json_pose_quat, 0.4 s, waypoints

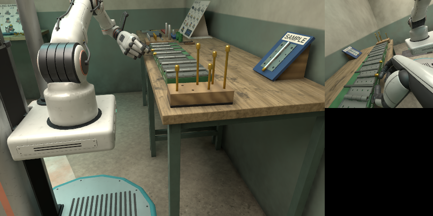R 376 550 854, 85 -7 -53, -8 -100 0, 12, tips 24 43 154, 24 91 157, 9 62 105, -14 57 94, -31 55 85. Base. Camera 244 -710 1118, 13 89 -43, 99 -16 -2
{"arm": {"position": [0.376, 0.550, 0.854], "rotation": [0.019, 0.874, -0.035, 0.485], "gripper": 0.012, "thumb": [0.024, 0.043, 0.154], "index": [0.024, 0.091, 0.157], "middle": [0.009, 0.062, 0.105], "ring": [-0.014, 0.057, 0.094], "little": [-0.031, 0.055, 0.085]}, "base": [0.000, 0.000, 0.000]}

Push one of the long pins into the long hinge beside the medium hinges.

{"arm": {"position": [0.369, 0.550, 0.853], "rotation": [0.019, 0.873, -0.035, 0.486], "thumb": [0.024, 0.043, 0.155], "index": [0.024, 0.090, 0.157], "ring": [-0.014, 0.057, 0.093], "little": [-0.030, 0.056, 0.084]}}
